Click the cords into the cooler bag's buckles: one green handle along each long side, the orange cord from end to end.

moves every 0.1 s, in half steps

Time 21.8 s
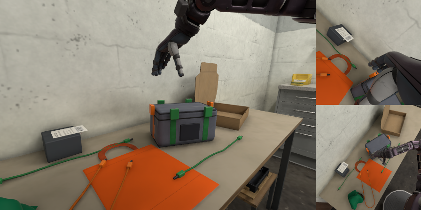C513 R507502368500600500428500570081t513490603i518589604m503590605r489590602l476588586e592461352

R500500498
Rm500499500
Ri498500500m500484499r500491501l500498501
R500498498i496500500m500463488r500464495l502480506
Ri496500500m501452468r502446473l505455497
Ri497500500m502463463r502455456l506448474
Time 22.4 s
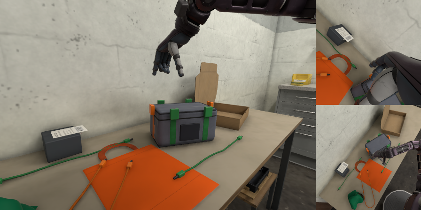C513 R507502368500600500428500570065t513490603i514589604m504546586r490544589l479556590e592461352

Rm502483472l504465460
Rr501496480
Rm500498494l500499487
Rm500500496r500500498l501500498
Rr500501496l500501497 B500499503
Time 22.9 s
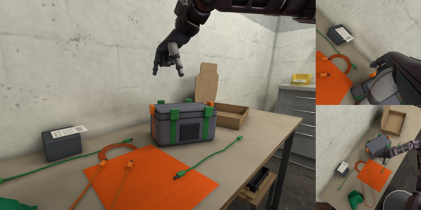C513 R507502368500600500428500570060t513489603i513589604m505536564r492533559l482532553e592461352

Rr500501497l500501497 B499497512
B498495525
Rr500500499 B496492539
B495489550
B495487560
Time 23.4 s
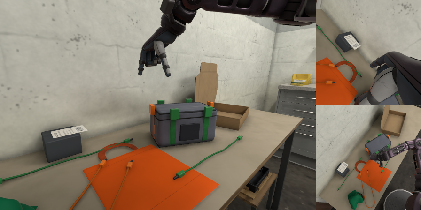C513 R495502363500600500420500560061t513489603i513589604m505537563r492534556l482533550e583461357

B494485569
B494484574
B493483579
B494482580
B494482581
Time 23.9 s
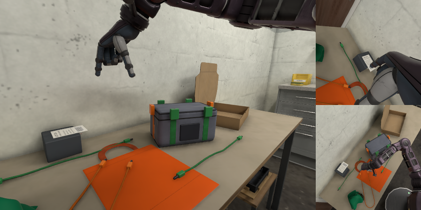C513 R472502347500600500407500536061t513489603i513589604m505537563r492534556l482533550e559461364

B494483578
B494485571
B494486565
B495488557
B496490547
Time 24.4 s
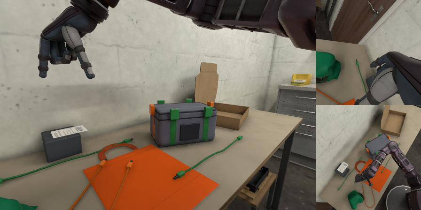C513 R456502328500600500401500513061t513489603i513589604m505537563r492534556l482533550e535461366

B497492535
B498495522
B499498510
hold
hold
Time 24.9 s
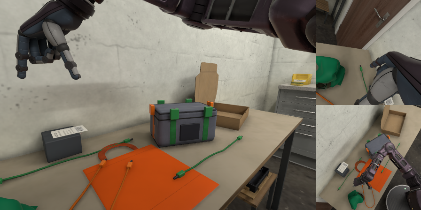C513 R452502323500600500400500508061t513489603i513589604m505537563r492534556l482533550e528461365

hold
hold
R498504511504504499500t500512501i500489501
R498510527507508496500
R497520558513514493500t500513501i500486501
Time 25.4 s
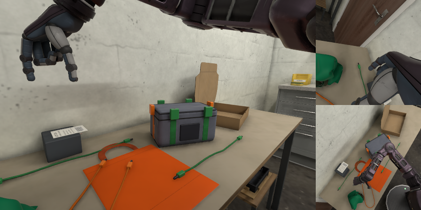C513 R452503327501600503401501511045t513500605i513578605m505537563r492534556l482533550e528461365

R497530585517518492500t500512500i500487500
R495536606521522491500t500513500i500487500
R495538612522524489500t500512500i500488500e505512505
R494538616522526489500t500510500i500495500e500508502
R493538614522526489500t500507500i500495500
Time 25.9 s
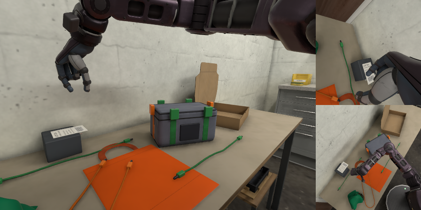C513 R450512354512598518405506530021t513516605i513563605m505537563r492534556l482533550e530465367

R496538616522526489500t500502499i500494499m500500499
R497542613524524488500t502519495i503476493m500500498r500500498l500500498
R504548608524524490500t501508498i501491498m500500499r500500499l501500500
R513558602524526490500t502524493i502481493m500500498r500500498l500500498e485516497
R525570593522526489500t499491503i498513504m500500501r500500501l500500501e487520499
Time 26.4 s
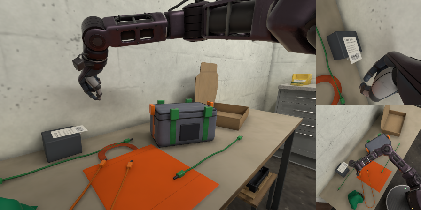C513 R452524381526591531414507551000t514534601i515544601m505537561r492534554l482533549e527469366

R534578585522524489500t499489503i498513504l500500501e487524499
R541584581522524489500e488538501
R541584581524524490500e485546499
R540584579523524491500e476548495
R539586573521524491500e473554492
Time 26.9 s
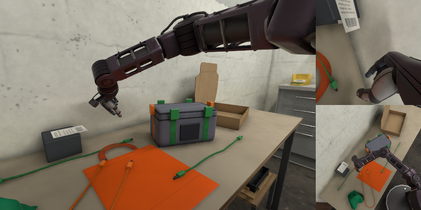C513 R461544402541582540427503568016t513519605i513559606m505537562r492534555l482533550e523477366

R535586562519520492500
R525580546515514493500
R514562526507508496500e480548486
R506542509e490540492
R502522500
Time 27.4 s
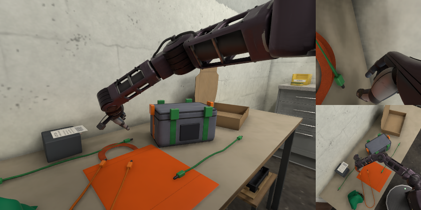C513 R465560410549577542434501575016t513519605i513559606m505537562r492534555l482533550e517490362

hold
hold
hold
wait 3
R503496497
hold
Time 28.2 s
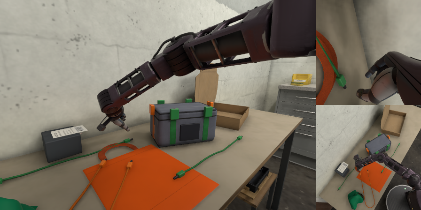C513 R466561410548577542434500575016t513519605i513559606m505537562r492534555l482533550e517491362

hold
hold
R504516499502500500500
R504536499
R506554501
R506558501
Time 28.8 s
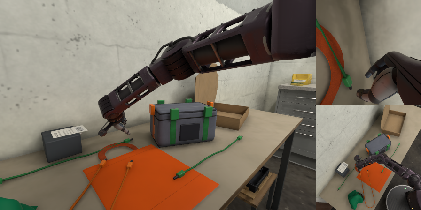C513 R466567411549576543434500575016t513519605i513559606m505537562r492534555l482533550e515494361

R504550499
R503534497
R502516498
hold
hold
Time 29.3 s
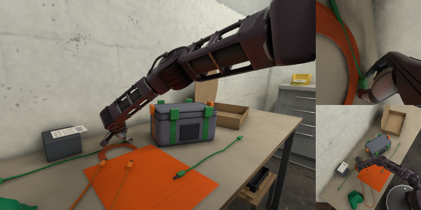C513 R467574411548576543434500575016t513519605i513559606m505537562r492534555l482533550e513499358

Rt500506500i500494500
hold
Rt500506500i500494500
Rt500505500i501493500
Rt500505500i501494500
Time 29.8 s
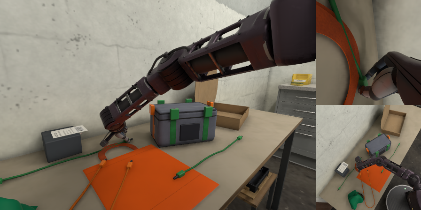C513 R467574411548576543434500575006t513526605i513551606m505537562r492534555l482533550e513499358

Rt500505500i501493500
Rt500502499i500496499
Rt500507498i501492497m500500499r500500499l500500499
Rt501511496i502488495m500500497r500500497l500500498
Rt501513496i502488495l501500498
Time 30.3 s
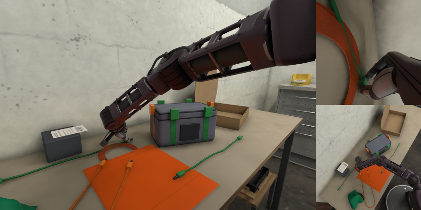C513 R467574411548576543434500575003t513527605i514549606m505537561r492534554l482533549e513499358

Rt501514495i502487495m500500497l501500498
Rm500500497r500500498l501501498
Rt501513496r500500498
Rm500500497r500500498l500500498
hold
Rm500500498r500500498l500500498
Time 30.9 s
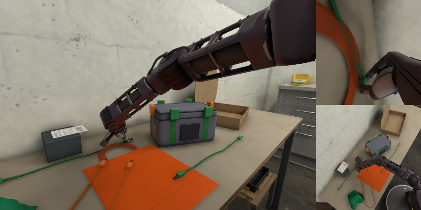C513 R467574411548576543434500575003t513527604i513549605m505537556r492534551l482533546e513499358

R502490498500502502500m500500498r500500498
R502474498499502504500
R502446498496504511500m500500498r500501498l500501499
R503418497490506521500e550440538
R508396498485510534500e572434547
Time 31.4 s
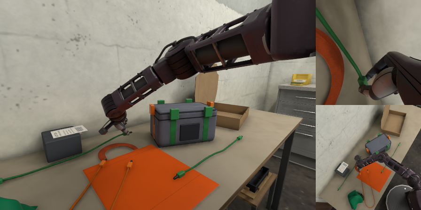C513 R466563410542583538436497577003t513527604i513549605m506537554r492534548l482534544e518493363

R510388498479512544500e593442547
R510384498477514550500e601458541
R510382498475514553500i502488496m500501499r499501499l500501499e600470533
R510384498475516553500e591480520
R509386496475516553500
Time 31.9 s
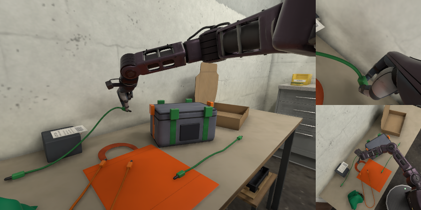C513 R467536410506599516449489586004t513528604i513549606m506538553r491535547l482535543e541482372

R509388496475514551500
R509388496475514553500
R507390496477514552500
R507390496475516553500
R509390496475516553500
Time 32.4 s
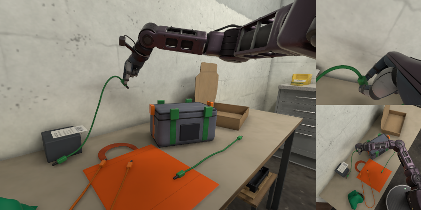C513 R468509408464593497466490593004t513528604i513549606m506538553r491535547l482535543e557482374

R509392496475514553500
R508396492477514552500e534512496
R511406485477514550500e530516495
R513436475480512546500e534522494
R517474465484510537500e543526492
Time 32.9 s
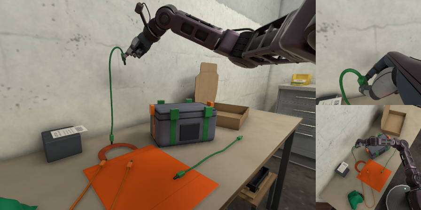C513 R470488406431572487478497598004t513528604i513549606m506538553r491535547l482535543e566485373

R519518467489506523500e543532490
R523552483492504512500e542532488
R526572506e544526488
R534574531e542522486
R543570552
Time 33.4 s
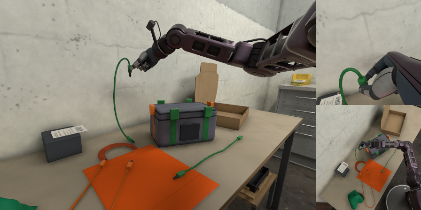C513 R476501406423563486482500598004t513528604i513549606m506538553r491535547l482535543e576492371

R549558563
R555556570
R556552574
R556550575
R556546575t503513496i502487495r500501500e505510497
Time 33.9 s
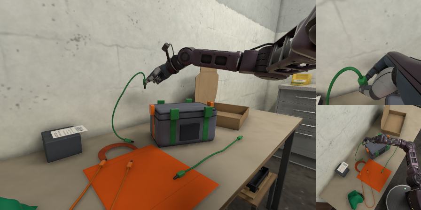C513 R489514424423563486482500598004t513528604i513549606m506538553r491535547l482535543e582494368

R558542573e496514501
R555532572
R552524568
R548516565
R541510552
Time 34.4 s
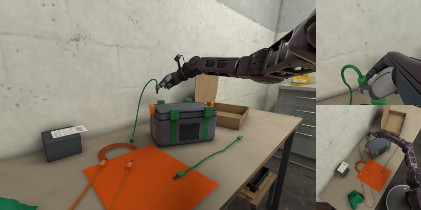C513 R502521442423562486482500598004t514527604i513549606m506538553r491536547l482535543e580497369

R530506540
R517502523
R506500509502500500500
hold
R499498496t500513496
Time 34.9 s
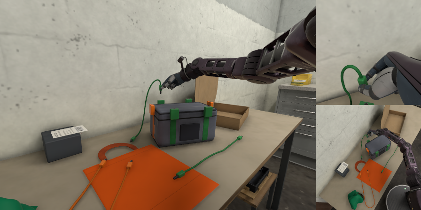C513 R506522446423563486482500598004t514527604i513549606m506538553r491536547l482535543e576497370

hold
hold
hold
hold
R502504481500500502500
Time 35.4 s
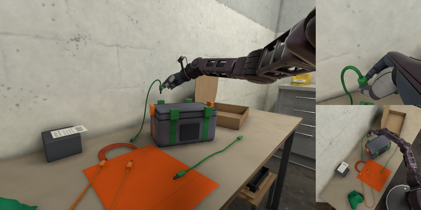C513 R505522446423563486482500598004t513527604i513549606m506538553r491536547l482535543e576497370

R503510469503500503500
R502516473503500503500
R501520485
R499524496
R498522498
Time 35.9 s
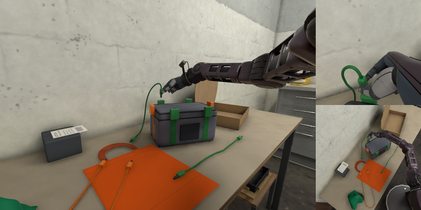C513 R506527443422561487482498598004t513527604i513549606m506538553r491536547l482535543e580500368

R497518497
R499514496
R499514496
R499510496
R499506496
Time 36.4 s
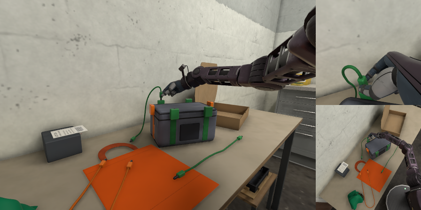C513 R506530442422561487482498598004t513527604i513549606m506538553r491536547l482535543e580502368

hold
hold
hold
R498508498t502515495i503486495
R498514498t502517494i503484494
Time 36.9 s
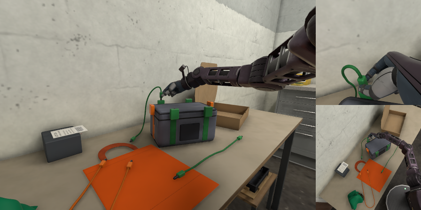C513 R506530443422561487482498598004t514527604i513549606m506538553r491536547l482535543e580502368

R500518498
R500520498t500513496i501487495
Rt499504499i500495499
Rt499498500i500501500
Rt499496500i500503500
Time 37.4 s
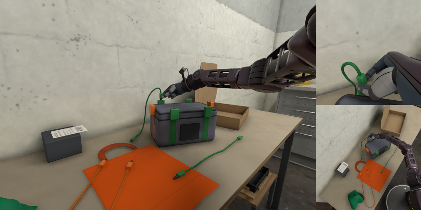C513 R506533443422561487482498598005t515526604i514551606m506538552r491536547l482535543e579504368

Rt499494500i500504499
Rt498490500i499511499m500499504r500499504l500498502
Rt498493500i499508500m500499505r500499503l501497503
Rt499497500r500498506l500499504
Rt499500500i499501500m500500505r500500503l500500503
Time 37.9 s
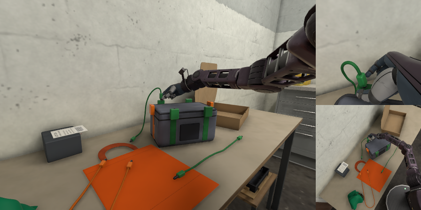C513 R506533443422561487482498598018t513518604i513560606m506537557r491534552l482533546e579504368

Rt499501500m500500505r500500503l500500502
Rr500500502
R499490496l500500501
R499480496m500500501l501500501
R499466494r500500501l501500501
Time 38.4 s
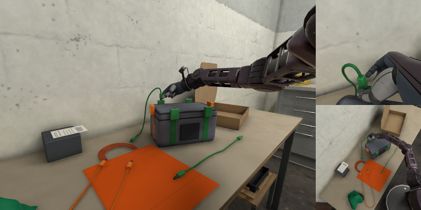C513 R506531443422561487482498598017t512519604i513560605m506537562r491534554l482533548e579503368

R500458490l501500501
R504462483l500500502
R505474476r500499501
R505492478
R502504483
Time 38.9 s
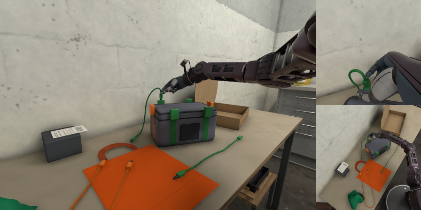C513 R507525439422561487482498598017t512519604i513560605m506537562r492534556l482533550e584500367

R502518489
R498526492
R497536495
R495546497
R494546499i498496500
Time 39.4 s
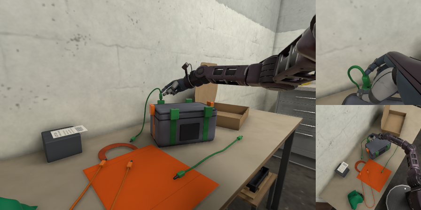C513 R508527438420559489483495598019t512519604i517564606m506537562r492533556l482533550e585502366

R491542498i496494500
Ri495495500
R491522496i495498500
R493504495
R497484497i495498500
